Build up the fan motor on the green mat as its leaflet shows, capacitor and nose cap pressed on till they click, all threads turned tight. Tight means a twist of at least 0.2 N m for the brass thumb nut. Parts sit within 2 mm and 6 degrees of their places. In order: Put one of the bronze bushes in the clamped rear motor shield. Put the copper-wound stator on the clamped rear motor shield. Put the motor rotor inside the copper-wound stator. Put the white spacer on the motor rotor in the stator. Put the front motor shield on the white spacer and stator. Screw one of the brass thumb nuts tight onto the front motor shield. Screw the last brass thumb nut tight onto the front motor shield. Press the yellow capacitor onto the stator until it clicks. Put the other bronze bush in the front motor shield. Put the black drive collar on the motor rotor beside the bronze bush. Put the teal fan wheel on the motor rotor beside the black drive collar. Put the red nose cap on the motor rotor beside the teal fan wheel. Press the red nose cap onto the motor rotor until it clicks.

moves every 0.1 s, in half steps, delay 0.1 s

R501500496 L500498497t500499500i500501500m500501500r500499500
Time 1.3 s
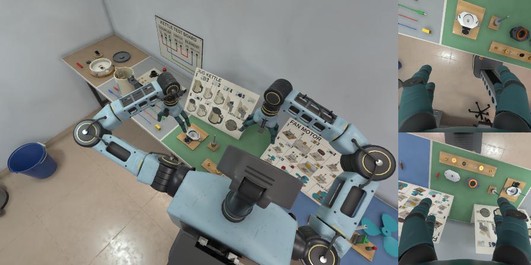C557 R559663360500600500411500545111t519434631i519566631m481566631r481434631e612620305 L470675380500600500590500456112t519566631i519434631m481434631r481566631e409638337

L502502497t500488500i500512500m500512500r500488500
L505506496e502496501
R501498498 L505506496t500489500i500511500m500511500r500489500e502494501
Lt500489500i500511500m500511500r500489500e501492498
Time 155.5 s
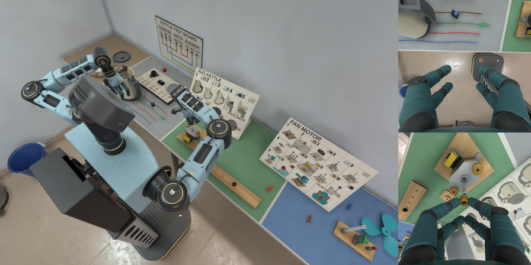C557 R495715412535594503493500600011t519486631i519513631m481507629r481493629e517652347 L396688436508600501576495436046t519531631i519469631m481469631r481531631e328653397

R500534497
R500544497
R500558497e491522506
R500564497 Le500498500
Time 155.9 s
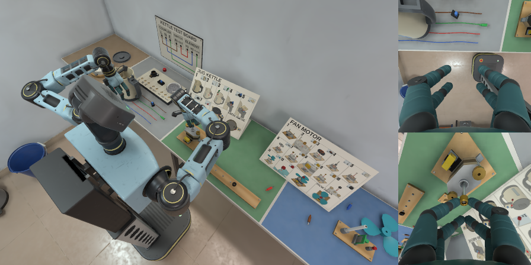C557 R495722413535593503493500600011t519486631i519513631m481507629r481493629e516656348 L396688436508600501576495436046t519531631i519469631m481469631r481531631e328654397

R500556497
R500540497
R501522496
hold
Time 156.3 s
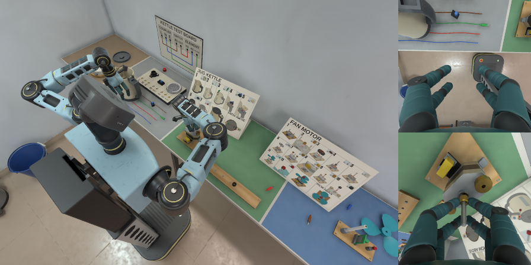C557 R495731413536593503493500600011t519485631i519513631m481507629r481493629e514659348 L396688436508600501576495436046t519531631i519469631m481469631r481531631e328653397

hold
hold
Rt500503499i500495498m500499499r500501499
Rt500501500i500501500m500499500r500499500
Rt500498500i500502500m500502500r500498500
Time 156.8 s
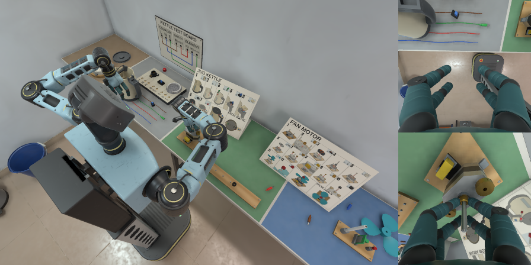C557 R495732412535594503493500600011t519485631i519513631m481507629r481493629e514659348 L396688436508600501576495436046t519531631i519469631m481469631r481531631e328653397

Rt500495500i500504500m500505500r500496500
Rm500505500r500496500
Ri500503500
Rt500499500
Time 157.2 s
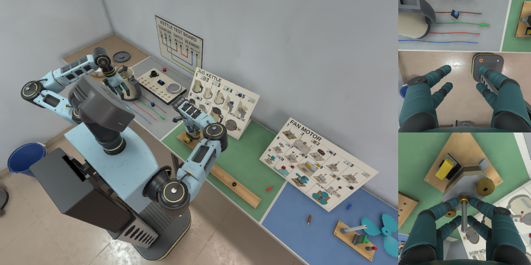C557 R495732412535594503493500600019t519481631i519517631m481511629r481489629e514659348 L396688436508600501576495436046t519531631i519469631m481469631r481531631e328653397

Rt500501500i500502500m500505501r500495501
Rm500506502r500494502
Rt500500501m500506502r500494502
hold
Rr500496501
